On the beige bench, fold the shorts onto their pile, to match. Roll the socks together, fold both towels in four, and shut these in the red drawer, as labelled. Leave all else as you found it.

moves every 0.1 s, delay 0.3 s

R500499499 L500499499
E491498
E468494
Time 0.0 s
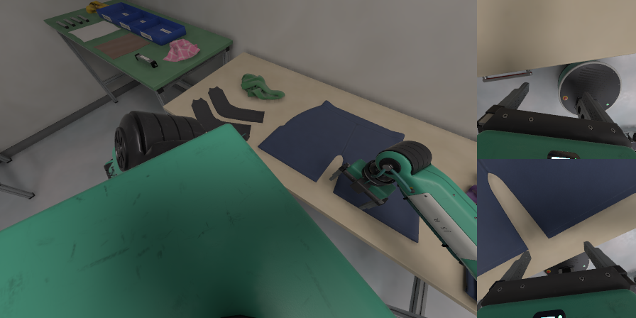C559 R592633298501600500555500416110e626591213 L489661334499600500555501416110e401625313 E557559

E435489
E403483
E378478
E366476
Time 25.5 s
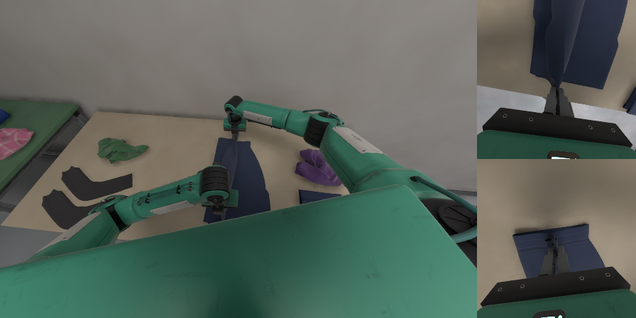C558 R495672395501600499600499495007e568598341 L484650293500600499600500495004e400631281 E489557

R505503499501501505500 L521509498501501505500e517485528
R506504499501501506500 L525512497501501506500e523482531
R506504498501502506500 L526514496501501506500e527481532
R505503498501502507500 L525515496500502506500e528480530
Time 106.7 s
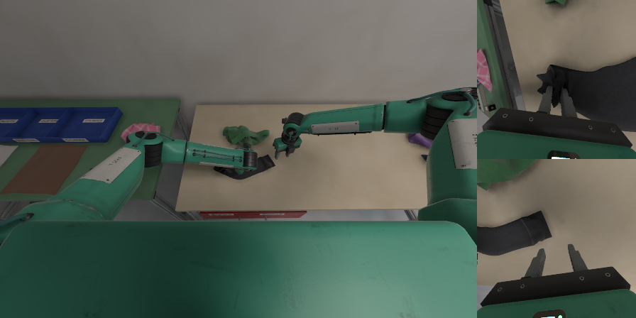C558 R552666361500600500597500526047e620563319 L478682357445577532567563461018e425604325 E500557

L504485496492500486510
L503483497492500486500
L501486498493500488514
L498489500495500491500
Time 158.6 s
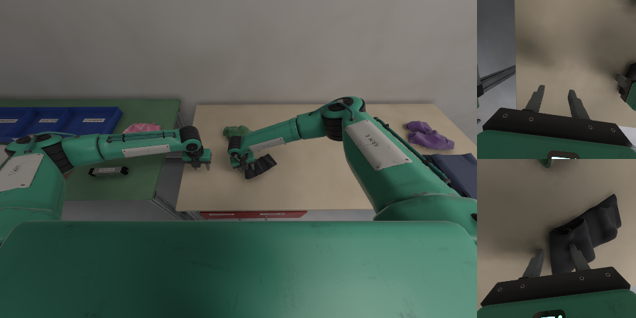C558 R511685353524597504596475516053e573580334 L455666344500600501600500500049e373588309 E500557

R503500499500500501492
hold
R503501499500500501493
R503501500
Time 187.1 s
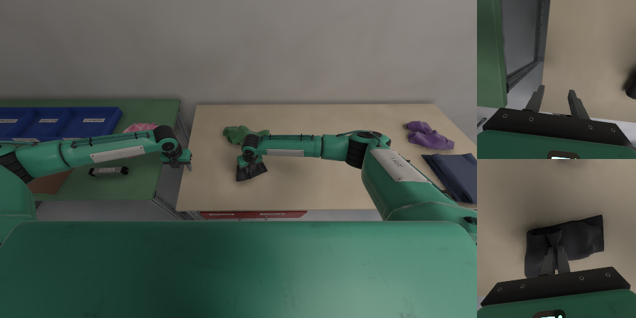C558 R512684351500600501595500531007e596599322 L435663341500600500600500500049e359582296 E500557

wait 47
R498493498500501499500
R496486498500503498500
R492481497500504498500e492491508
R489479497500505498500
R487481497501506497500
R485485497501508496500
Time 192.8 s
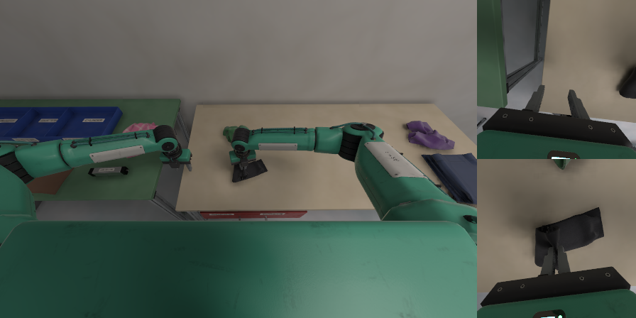C558 R504672349506600501598494518007e589595326 L435663341500600500600500500049e359582296 E500557

R477496498501515497500
R479498498501514497500e472502502
R480502499500513497500e471501502
R481505501499512497500e472505499
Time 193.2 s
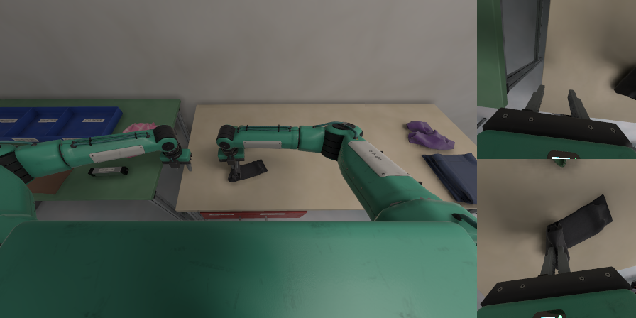C558 R495670349512599499599488498007e577597328 L435663341500600500600500500049e359582296 E500557

R482510502499511498500e473509497
R483514503500511498500
R484517505500511498500
R485518506500510498500
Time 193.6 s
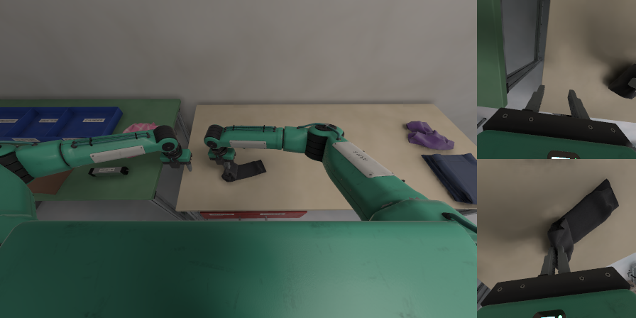C558 R485672350516599495595483475007e565598328 L435663341500600500600500500049e359582296 E500557

R489516504500508499500
R492512503500506499500
R497506501
hold
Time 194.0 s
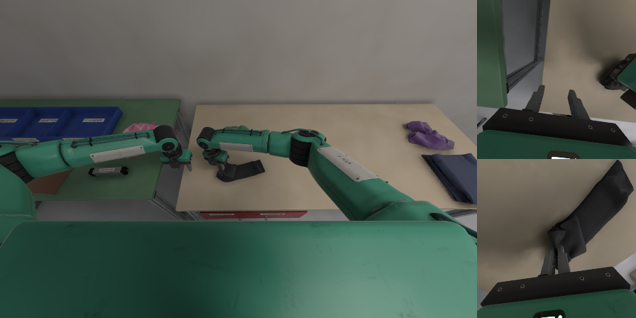C558 R477680352519598491590479461007e553602326 L435663341500600500600500500049e359582296 E500557

hold
hold
hold
R499498501502501502526
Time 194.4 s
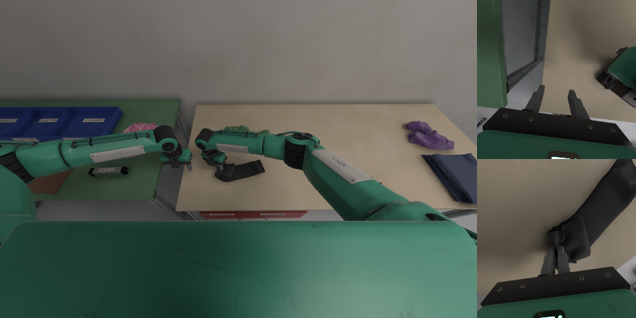C558 R476683353519598490588478458007e549604325 L436663341500600500600500500049e359582296 E500557

R497497502502501504500
R499498502502500503500
hold
hold
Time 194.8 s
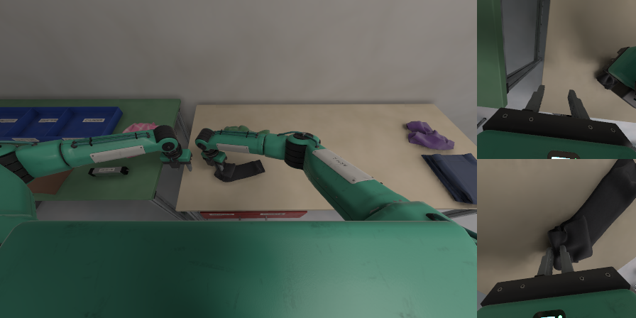C558 R475682353517598492588481457025e550604325 L436663341500600500600500500049e359582296 E500557

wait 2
R498491499500499502503
R496482499501499503507
R497477500502498505500
R498477500502497506506e512490506
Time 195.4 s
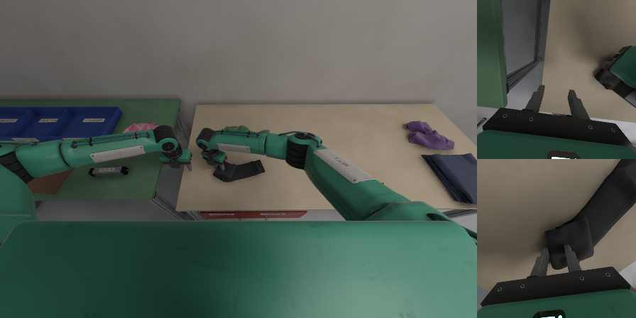C558 R475682354516599493589483457033e551604325 L436663341500600500600500500049e359582296 E500557

R503482498502496505500
R508488494502495505506
R517492489502495505500
R524494485502495504503
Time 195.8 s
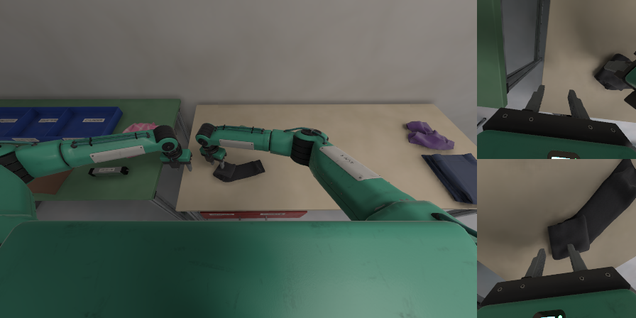C558 R473674354509600496591490459046e555601327 L436663341501600500600499500049e359582296 E500557

R523496485501496503500
R517498489500497503500
R509499494
R503499497
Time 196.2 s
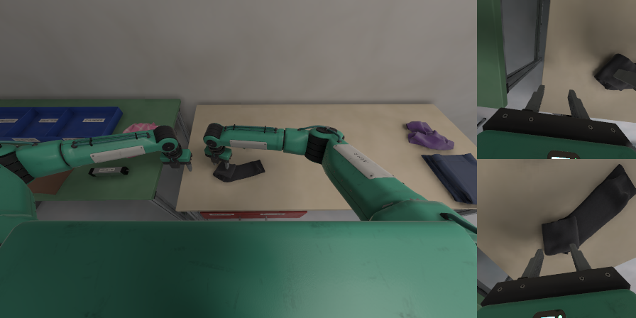C558 R480670350502600500594498466055e568601327 L436663341500600500600500500049e359582296 E500557

hold
hold
R505498500500496500500
R509497501500491500495
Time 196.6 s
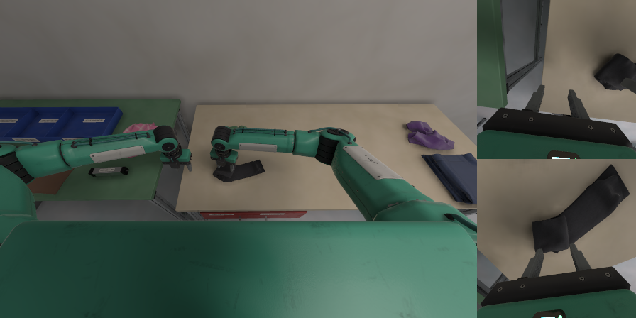C558 R484669347500600500595500469055e574601326 L435663341500600500600500500049e359582296 E500557

R513497502500486500500e509491503
R515497502500483500491e511489504
R515496502500483500500
R515496502500482500496
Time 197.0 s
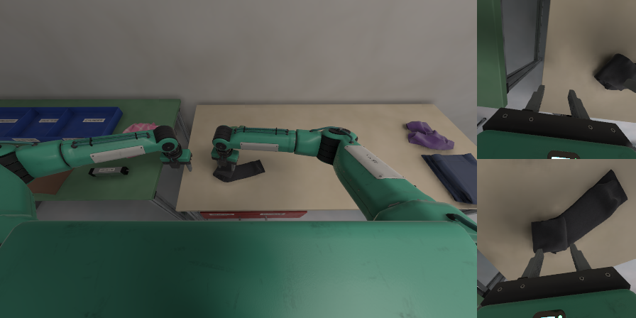C558 R486669348500600500597500475055e576600326 L435663341500600500600500500049e359582296 E500557

R515496502500482500500
R516497503500482500497
R515497502500482500500
R515498502501482500496
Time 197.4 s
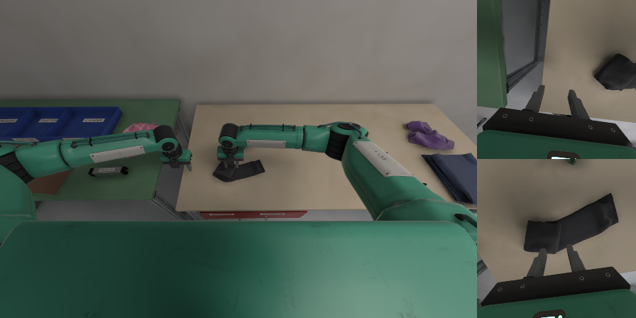C558 R492668349500600499600500502042e581596328 L435663341500600500600500500049e359582296 E500557

R514498502501482500500
R514499502500482500500 L501499499500501500500
R514499502500483501500e511491500 L501499499501504500500
R514499502501483502500 L502499499501508499497
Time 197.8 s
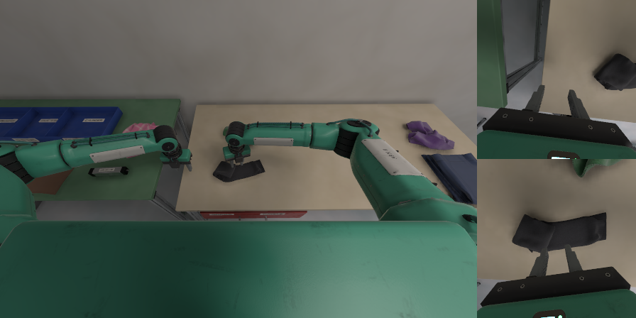C558 R498667350500600500596500529035e586593327 L435663341500600500600500500049e359582296 E500557

R514499502501483503500 L505499499501513499500
R514500501501482504497 L509499500502516498500e503496506
R515500502501482504500 L512499500502517498500e505499507
R515500502502483504500 L514499500502517498500e507501508
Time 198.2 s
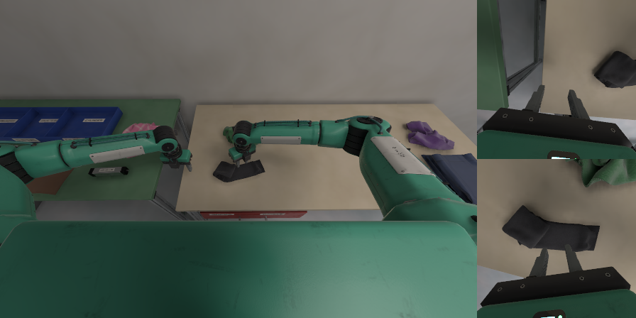C558 R504667352499600501584500554035e592590327 L436663341501600500600499493045e359582295 E500557

R515500502502483504496 L517501500502517498500
R515501502501483504500 L520500501502518498496
R515502502501483504500 L522500500502518498500
R514502502501483504500 L524500501502517498496
